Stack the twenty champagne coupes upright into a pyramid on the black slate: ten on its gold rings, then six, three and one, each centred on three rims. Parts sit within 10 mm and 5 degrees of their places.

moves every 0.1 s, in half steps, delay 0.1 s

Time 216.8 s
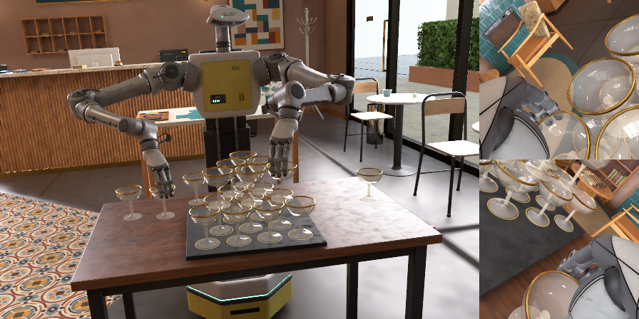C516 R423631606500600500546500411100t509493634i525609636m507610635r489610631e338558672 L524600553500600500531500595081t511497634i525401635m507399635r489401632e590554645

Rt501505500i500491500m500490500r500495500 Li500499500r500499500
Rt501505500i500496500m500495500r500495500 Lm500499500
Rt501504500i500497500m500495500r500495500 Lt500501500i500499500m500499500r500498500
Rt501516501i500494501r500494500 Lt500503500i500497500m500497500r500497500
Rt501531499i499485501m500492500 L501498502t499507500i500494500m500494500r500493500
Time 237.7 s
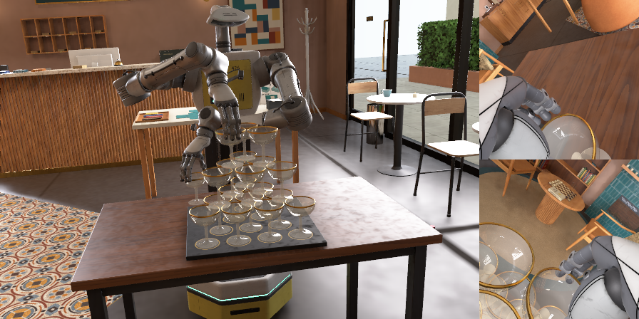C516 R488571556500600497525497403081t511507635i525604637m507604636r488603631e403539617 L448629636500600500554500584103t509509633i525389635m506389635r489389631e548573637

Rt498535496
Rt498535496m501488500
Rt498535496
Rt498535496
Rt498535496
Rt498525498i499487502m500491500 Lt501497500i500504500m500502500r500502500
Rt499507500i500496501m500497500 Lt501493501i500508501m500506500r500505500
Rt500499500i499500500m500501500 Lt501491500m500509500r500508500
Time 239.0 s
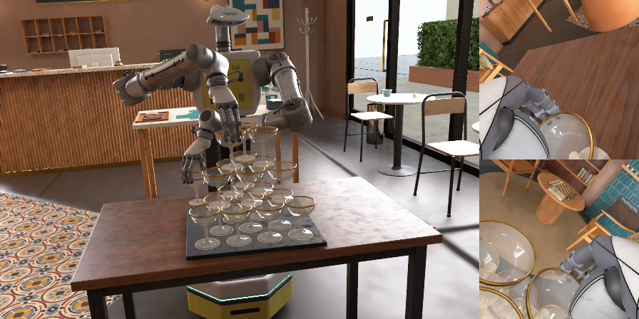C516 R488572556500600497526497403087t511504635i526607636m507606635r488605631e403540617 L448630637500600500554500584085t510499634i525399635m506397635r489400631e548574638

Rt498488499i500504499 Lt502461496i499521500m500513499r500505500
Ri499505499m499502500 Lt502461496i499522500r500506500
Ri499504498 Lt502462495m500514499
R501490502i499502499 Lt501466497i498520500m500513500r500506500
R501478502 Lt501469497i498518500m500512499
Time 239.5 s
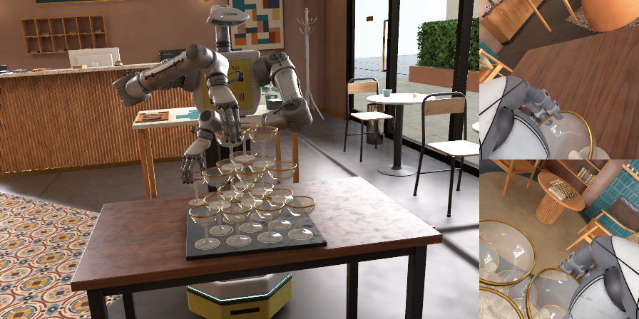C516 R488572556500600497525497403103t509492634i525611635m507610636r488611631e403540617 L448630637500600500554500584080t511496634i526401636m506398635r488401631e548575638

R501458504 Lt501472498i498516500m500511500
R494442507e502478499 Lt500474498i498515500m500510499r501505500
R474432512e487474503 L501490502t500475499i498513501m500509500
R450442517500502500500i501504499e464480509 L501478502t500477499i499512500m500508499r501504500
R425474525i501503499 L499458502t500479500i499510501m500507500
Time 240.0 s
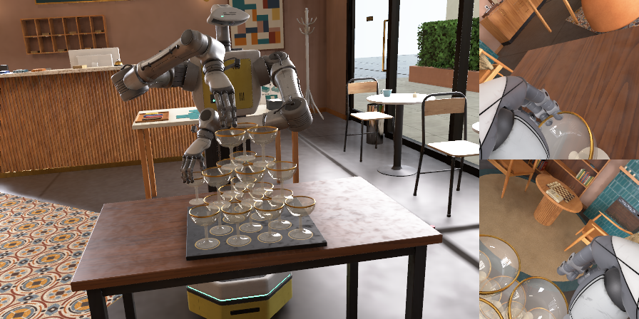C516 R485560557500600497525497403102t509492634i524609636m506611636r488611631e402535617 L448629637500600500554500584081t511497634i525401636m506399635r489402631e548574638

R407508529i500502500 L499440502t500480500
R401532529502502501500 L500418500500498500500t500480500e497450481
R403542530i500499500 L502404501t500477499i498511500e498440479
R407546531504502501500 L501394502500496500500t500473499i498514500m500509500e491434479
R409546531 L503388503501496498500t500472498
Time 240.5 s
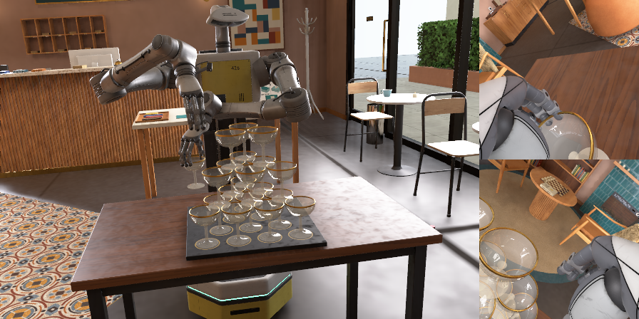C516 R461565564501600497524497403102t509492634i524608636m506611636r488611631e381538625 L448611636500600500553500585081t511497634i525401636m506399635r489402631e547565634

R409546531504502501500 L504388501501496498500t500473499
R407544529 L505390495500494500500t500474499i499513501m500508500
R407546529502502501500 L512390487500494500500t500476499i499512500
R409546529502502501500 L519394476498494499500t500477499i499511500e515428492
R412542528502502501500e438514566 L528400464499494498500t500477499e526428495
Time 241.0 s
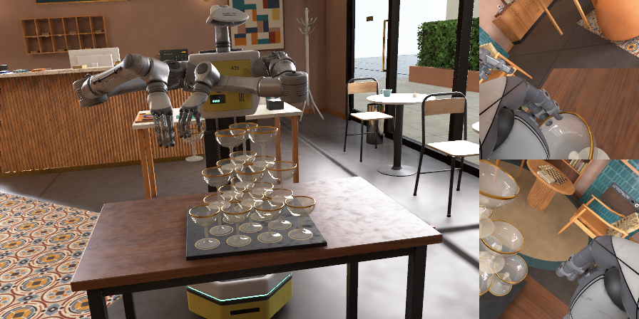C516 R436577571500600499522499403101t509492634i525606637m506611636r488611631e359542640 L449582634500600500549500587081t511497634i525401636m506399635r489402631e546548630

R416538527 L535406454501494498500t500477500e534436499
R430534522 L542414445500494500500t499479500i498510501m500507500e545448502
R445526518502502501500 L546422438500492500500t499480500e548456505
R465516513 L552430431498492499500t499480500i498509501e547460509
R479510509 L553436427498492499500t499477499i499512500
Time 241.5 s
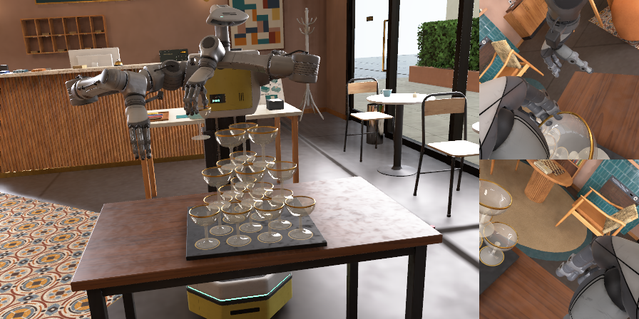C516 R417587576500600500521500402101t509492634i525606637m506611636r488611631e345543655 L459560620500600500544499590081t511497634i525401636m506399635r489402631e555532630

L553440425498494499500t500473498i499513500m500509499
L555442426498494499500t500472498i499514500
L556442424498492499500t500474499
L555444426500492500500t499477499i498511500m500508500
L555442426500494500500t499480500i498509501m500507500
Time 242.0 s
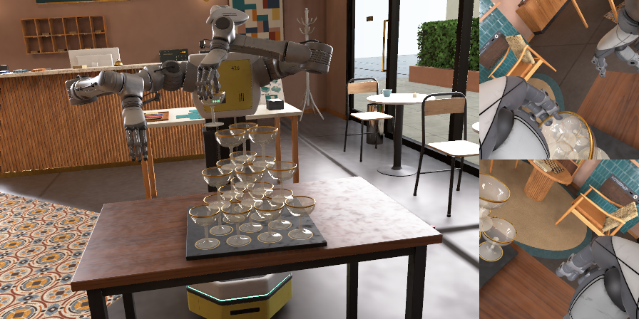C516 R415588576500600500521500402101t509492634i525606637m506611636r488611631e344543658 L473545600501600500538500593081t511497634i525401636m506399635r489402631e567524633

L556442424498494499500t499483500i498508501m500506500r501503500
L556442424498494501500t498484500i499507501
L555444426498494501500t499483500i499508500
L555446426498494499500t499478499i499511500m501507500r501504500
L555454426498494499500t499476499i498512500
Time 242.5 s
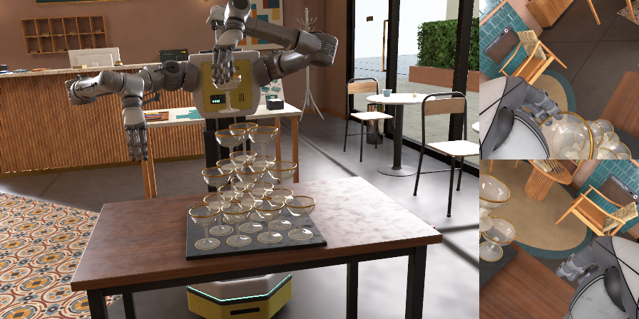C516 R415588576500600500521500402101t509492634i525606637m506611636r488611631e344543658 L487531580500600501533499594081t511497634i525401636m506399635r489402631e572518636

L553480427t499477500i498511501
L548512436498496499500t499480500i498510501m500507500e504510499
L531540461t498482500i499509501e509524498
L514550485t499480500e513534499
L504542499t499476499i498512500m500508500e507530498
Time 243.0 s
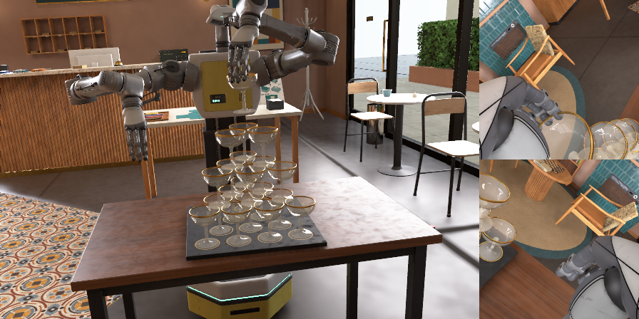C516 R415588576500600500521500402101t509492634i525606637m506611636r488611631e344543658 L498532565501600501531499595081t511497634i525401636m507399635r489402631e573517636

L501524502t499475499i498513500e502518499
L501508504t499474499
Lt499475499
Lt499476499i498511501
Lt499477500
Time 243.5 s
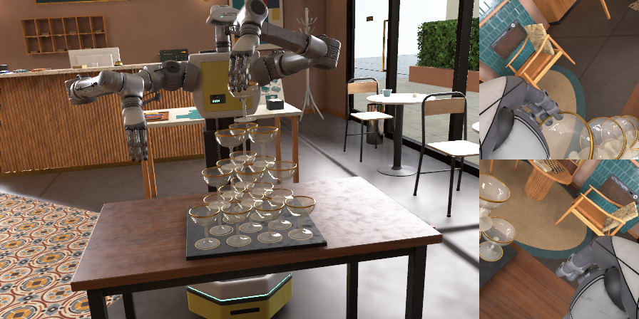C516 R415588576500600500521500402101t509492634i525606637m506611636r488611631e343543658 L498537565501600500530500595081t511497634i525401636m507399635r489402631e574521636

L501500502t499478500i498510501m500507500
L502508501499500502500t499477499i498511500
L502516501t499473498i498514500m500509499
L504524501t499469498i498516500m500510500r501505500
L503528503t499471498i498515500
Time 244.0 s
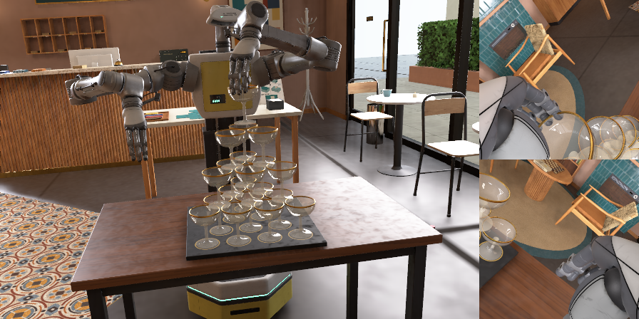C516 R415588576500600500521500402101t509492634i525606637m506611636r488611631e344543658 L498540564500600500530500595081t511497634i525401636m506399635r489402631e575522636

L503524503t499473499i498513501m500509500
L501516504t499475499m500508500
L501506504t498476499i498511501
Lt498476499
L501506502502500501500t499475499i499513500
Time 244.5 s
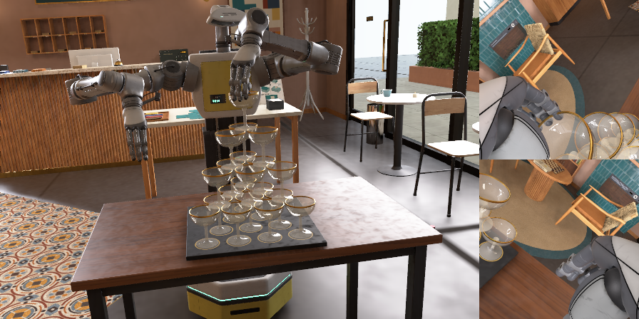C516 R415588577500600500521500402101t509492634i525606637m506611636r488611631e344543658 L499544564500600499530501595081t511497634i525401636m506399635r489402631e576525636

Lt499474499
Lt499482500i499509501m500506500r501503500
Lt500495500i499502500m500502500r500501500
Lt500501500i500499500m500499500r500499500
hold
Li500499500m500499500r500499500
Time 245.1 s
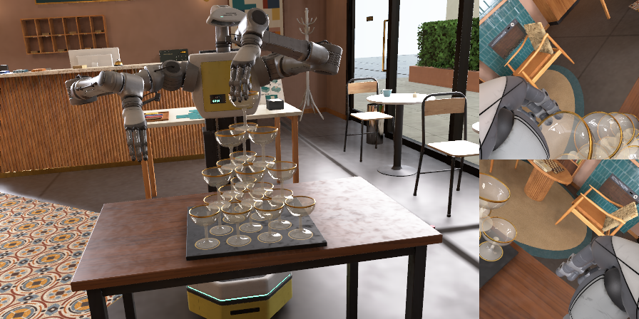C516 R415588576500600500521500402101t509492634i525606637m506611636r488611631e344543658 L499544564500600500530500595084t511499634i525400636m506398635r489401631e576526636

Lt500501500i500499500m500499500r500499500
Lt500503500i500496500m500496500r500496500
Lt499508500i499495501m500493500r500491500
Lt499509500i499494500m500492500r500491500
Lt499506500i500494500m500496500r500493500
hold
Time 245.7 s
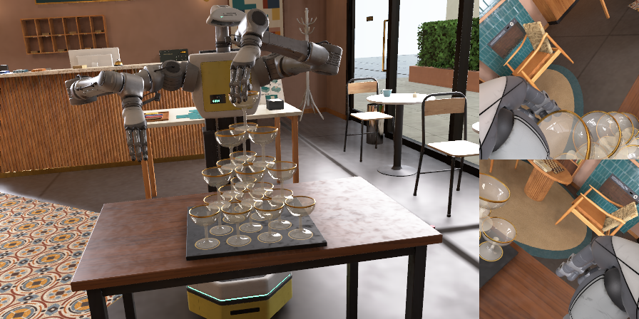C516 R415588576500600500521500402101t509492634i525606637m506611636r488611631e344543658 L498545564500600500530500595100t509508634i524393636m506390635r489391631e576526636

Lr500498500
L501496502
L501488502
L503476503
L503454503
L511438505
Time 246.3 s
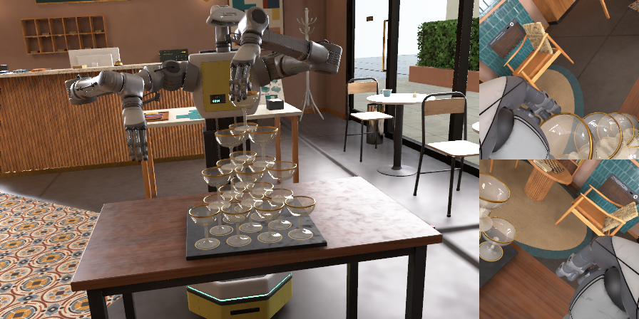C516 R415588576500600500521500402101t509492634i525606637m506611636r488611631e344543658 L498543564500600500530500595103t509508634i525390635m506389635r489389631e575525636

L537434508
L569446513
L596478514
L608514515e577516536
L612536514
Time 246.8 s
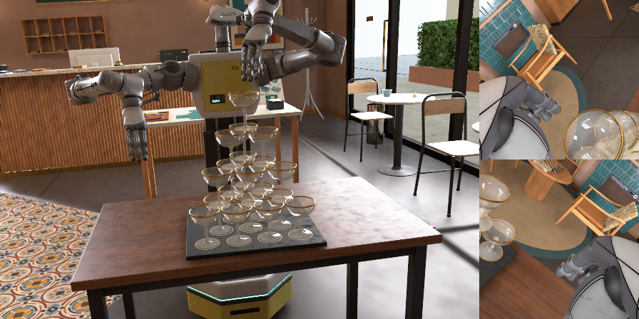C516 R415588576500600500521500402101t509492634i525606637m506611636r488611631e344543658 L510530566499600500530500595103t509509634i525390635m506389635r489389631e582519640

L608542515
L605544516
L605544516501500498500
L607544517
L607544517
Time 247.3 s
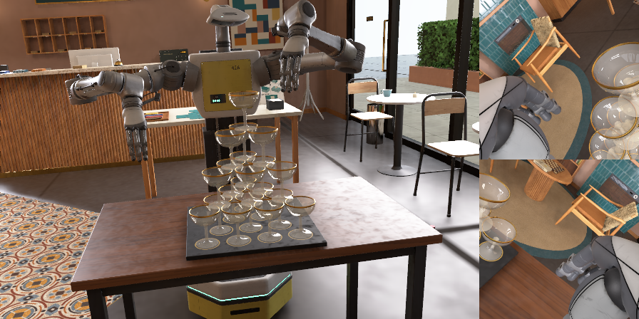C516 R415588576500600500521500402101t509492634i525606637m506611636r488611631e343543658 L538541570500600500530500595103t509508634i525390635m506389635r489389631e603527653

L608544515
L606544514e549518555
L604542516e548514559
L600540515
L584534512
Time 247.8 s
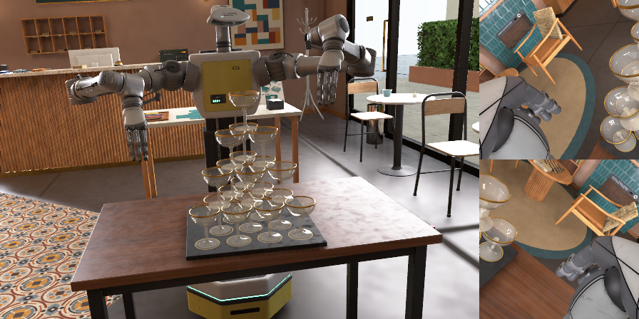C516 R415588576500600500521500402101t509492634i525606637m506611636r488611631e343543658 L566553573500600500531500595103t509508634i525390635m506389635r489389631e618533669

L565528512
L545518508
L526510505
L512502503
hold
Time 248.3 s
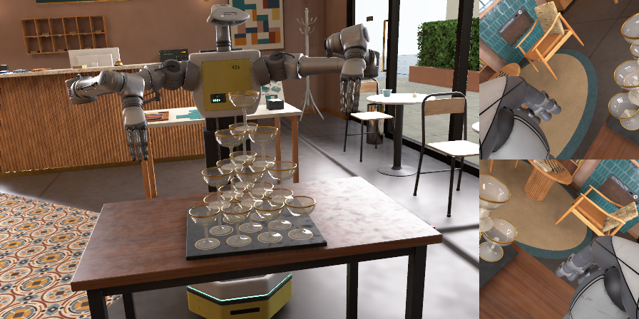C516 R415588576500600500521500402101t509492634i525606637m506611636r488611631e344543658 L581559576500600500531500595103t509508634i525390635m506389635r489389631e624535677

hold
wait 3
L498498501
hold
hold
L499498504
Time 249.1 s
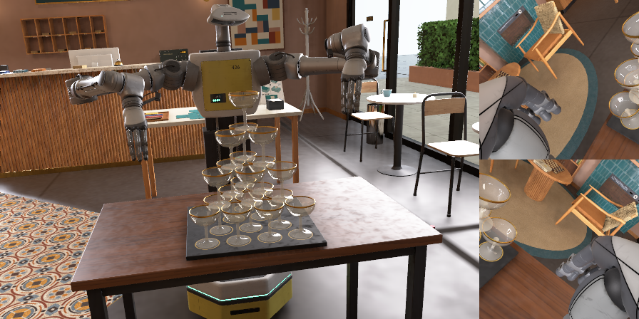C516 R415588576500600500521500402101t509492634i525606637m506611636r488611631e344543658 L581559575500600500530500595103t509508634i525390635m506389635r489389631e623535677

hold
hold
hold
R499498502
hold
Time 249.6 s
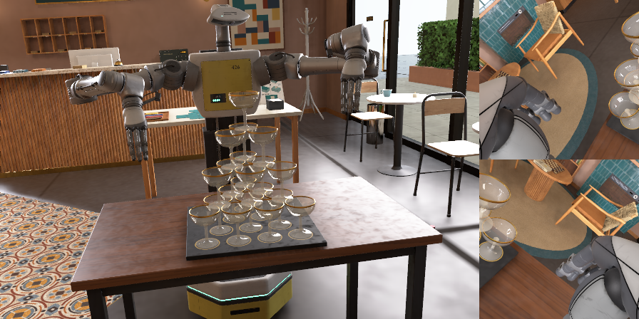C516 R415588576500600500521500402101t509492634i525606637m506611636r488611631e344543658 L581559576500600500530500595103t509508634i525390635m506389635r489389631e624535677

hold
hold
hold
hold
hold
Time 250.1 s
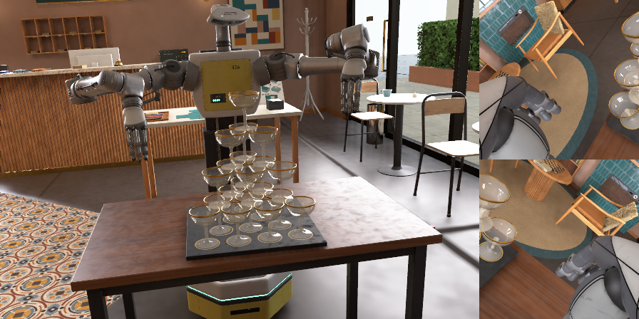C516 R415588576500600500521500402101t509492634i525606637m506611636r488611631e344543658 L581559576500600500530500595103t509508634i525390635m506389635r489389631e624535677

done
